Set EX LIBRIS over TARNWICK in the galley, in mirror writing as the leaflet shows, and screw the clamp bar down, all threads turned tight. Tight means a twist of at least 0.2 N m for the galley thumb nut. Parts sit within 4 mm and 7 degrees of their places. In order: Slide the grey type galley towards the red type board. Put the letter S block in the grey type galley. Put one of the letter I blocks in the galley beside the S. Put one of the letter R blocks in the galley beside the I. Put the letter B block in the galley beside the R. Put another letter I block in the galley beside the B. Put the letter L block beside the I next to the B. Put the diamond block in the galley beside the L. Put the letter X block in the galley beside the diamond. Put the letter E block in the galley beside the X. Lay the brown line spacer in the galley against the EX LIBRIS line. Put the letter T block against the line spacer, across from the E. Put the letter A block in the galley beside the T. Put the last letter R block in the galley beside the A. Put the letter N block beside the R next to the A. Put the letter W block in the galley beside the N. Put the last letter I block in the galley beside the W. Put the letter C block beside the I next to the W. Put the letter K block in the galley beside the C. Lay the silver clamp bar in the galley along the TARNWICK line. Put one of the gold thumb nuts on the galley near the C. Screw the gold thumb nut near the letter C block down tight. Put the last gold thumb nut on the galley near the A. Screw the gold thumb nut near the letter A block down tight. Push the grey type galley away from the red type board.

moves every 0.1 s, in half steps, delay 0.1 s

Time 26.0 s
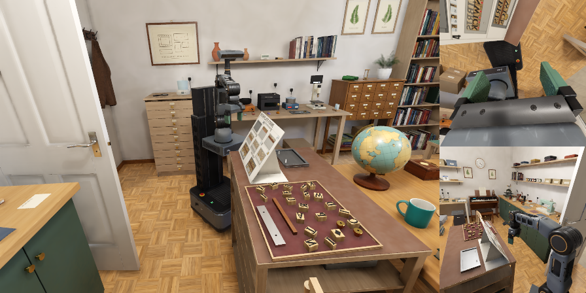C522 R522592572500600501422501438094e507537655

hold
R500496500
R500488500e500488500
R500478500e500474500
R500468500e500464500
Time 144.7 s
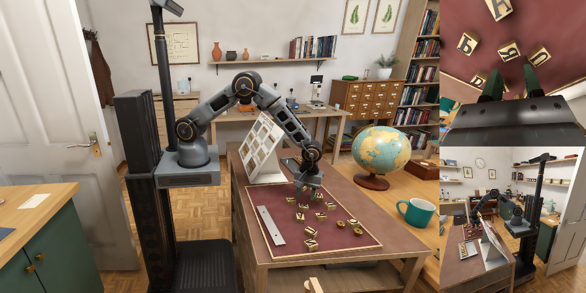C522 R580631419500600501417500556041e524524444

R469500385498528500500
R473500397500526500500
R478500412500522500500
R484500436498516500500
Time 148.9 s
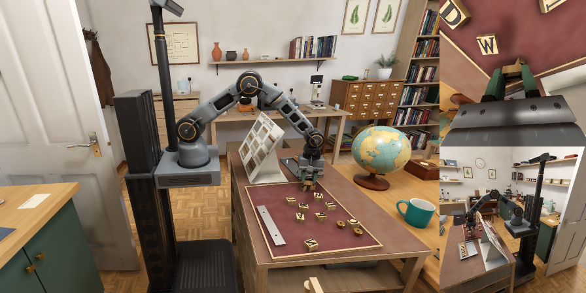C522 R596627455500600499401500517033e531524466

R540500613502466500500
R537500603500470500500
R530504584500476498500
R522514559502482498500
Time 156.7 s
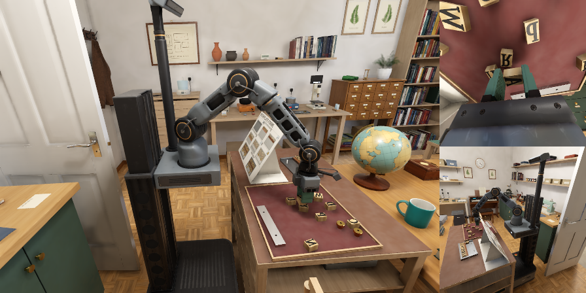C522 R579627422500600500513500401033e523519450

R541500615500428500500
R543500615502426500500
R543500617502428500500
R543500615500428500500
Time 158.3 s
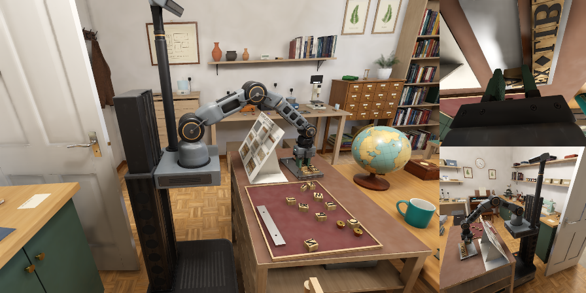C522 R605635495500600500599500515033e537536484

R507510495
R509508492
R507508493
R503506495
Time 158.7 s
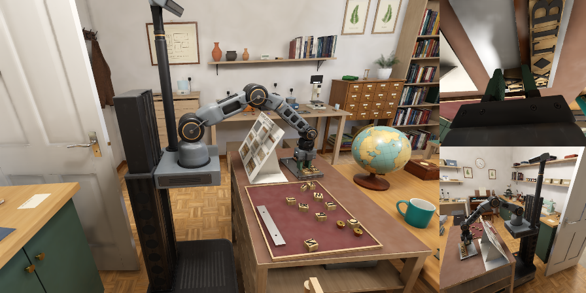C522 R607637494499600500599500515033e539539484

R504504497
hold
R502500502500500498510
R502500502500500498504
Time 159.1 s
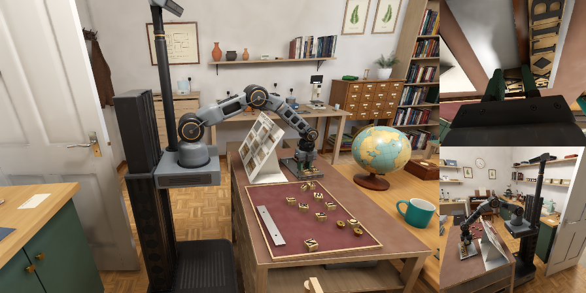C522 R607638493500600500599500515033e539539484

hold
R502500502
hold
hold
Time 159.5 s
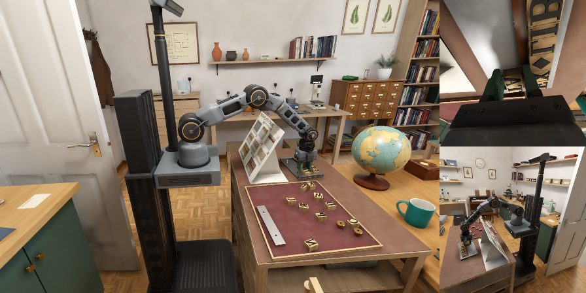C522 R607638494500600500599500515037e539539484

hold
hold
R498488502
R496474503500500500503
R492468491500502500500
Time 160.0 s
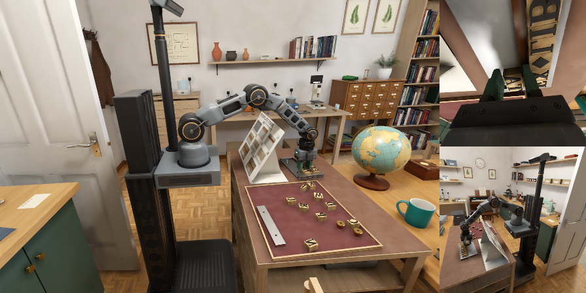C522 R607636494500600500599500515037e538538484

R490470475500504500500
R482482450500508500500
R472494427500512500500
R464500404500514502500
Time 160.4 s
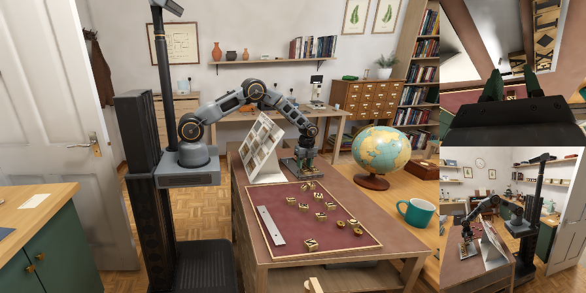C522 R603631484501600500600499509040e535530479

R460500389500516502500
R457500383498518500500
R457500383498520500500
R457500383500520500500
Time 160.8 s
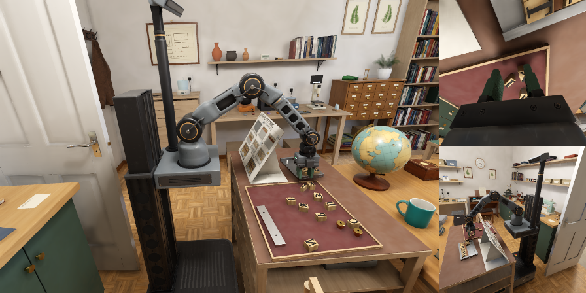C522 R595631462500600500600500497040e532525469

R457500383500518500500
R455500384498518500500
R458500387498518500500
R463500399500516500500
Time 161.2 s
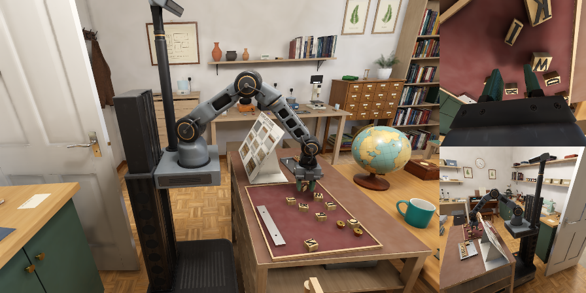C522 R585631436500600500598500483040e527522456

R468500414500512500500
R476500439498510502500
R485500460498508502500
R493504479
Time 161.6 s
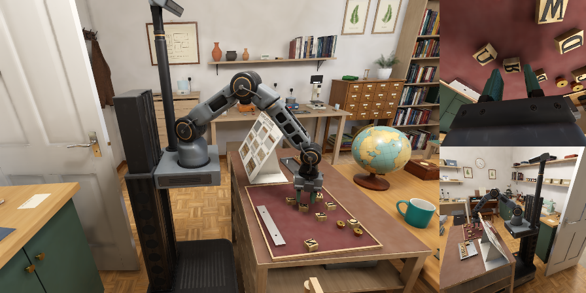C522 R578631418500600500596500473040e523523445

R497506492
hold
hold
hold
R500510502
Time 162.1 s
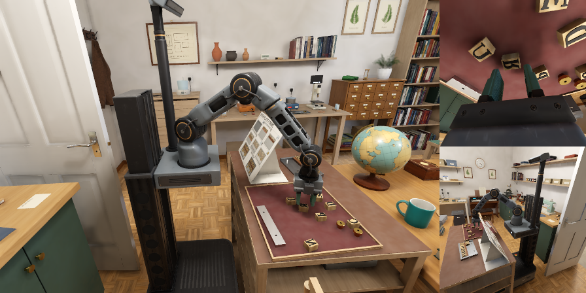C522 R578632417500600500596500473040e524523445

R500520502
R500526502
R500524502
R500518500
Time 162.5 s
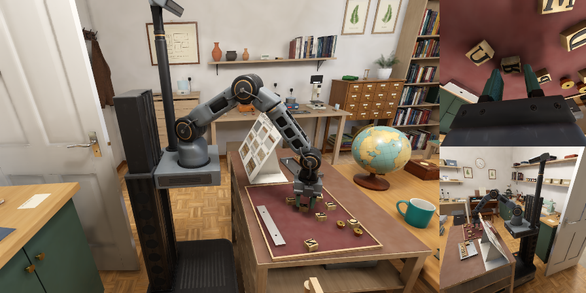C522 R578636417500600500596500473040e525525444

R500510500
R498506500
hold
R500500500
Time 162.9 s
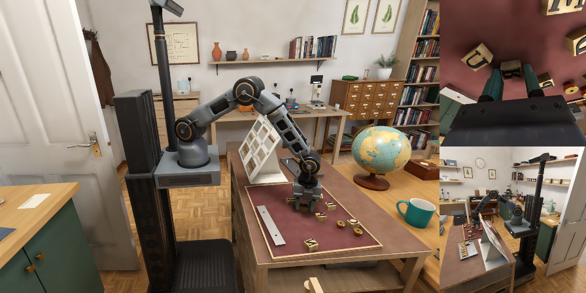C522 R578639417500600500596500473040e526527444

R500500500500500500487
hold
R500500500
hold
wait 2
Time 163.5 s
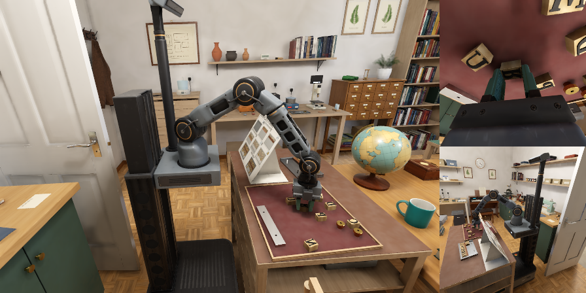C522 R578639417500600500596500473033e526527444

hold
R500500500500500500493
R500500500500500500504
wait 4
R500486500
R500470502
R503454508500508500500
R509446517500518500500
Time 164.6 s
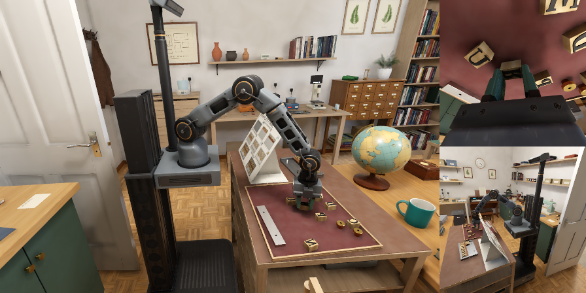C522 R578634418500600500596500472033e524523445

R518460538500538500500
R528482558500558500500
R537494579502574500500
R543498590502586498500
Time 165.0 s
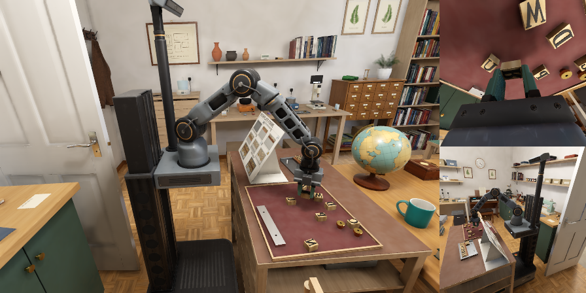C522 R583627428500600500580500440033e525520452

R540500597500594500500
R538502597502596500500
R536500598502594498500
R534500600502594498500
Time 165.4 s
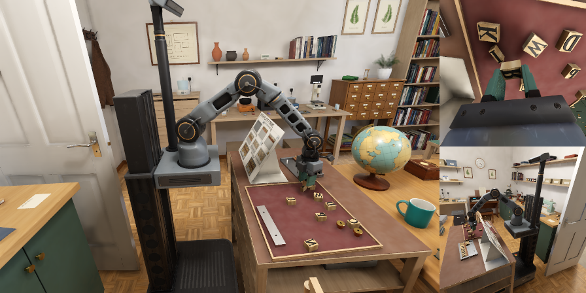C522 R591627447500600500530500405033e528522460

R532500600502594500500
R528500601502594500500
R526500601502594500500
R525498603502596500500
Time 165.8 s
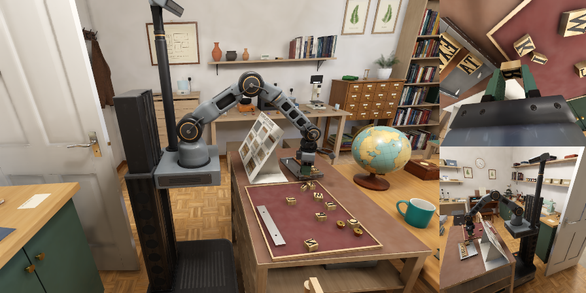C522 R598627469500600500460500408033e531524471

R522500602502594500500
R519500596500588498500
R515506579500574498500
R510514561502558500500
